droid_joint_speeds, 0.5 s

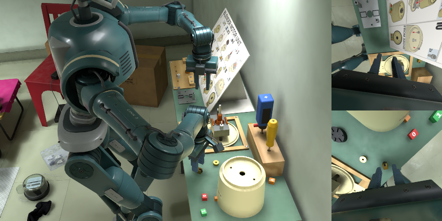R joints 87 62 -116 127 -109 69 -73, 329 -243 843, 0 0 -100, -61 -79 0, 30. L joints 75 26 -79 110 78 -98 152, 393 56 943, 1 -1 -100, 94 -34 1, 29. Torso joints 408. Base. Camera 217 -1039 1734, 2 78 -63, 99 -8 -7

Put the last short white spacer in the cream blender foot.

[0.00, 0.00, 0.00, 0.00, 0.00, 0.00, 0.00, 0.73, -0.26, 0.78, 0.01, 0.45, -0.15, 0.17, -0.04, 0.73, 0.000, 0.000, 0.000, 0.000]
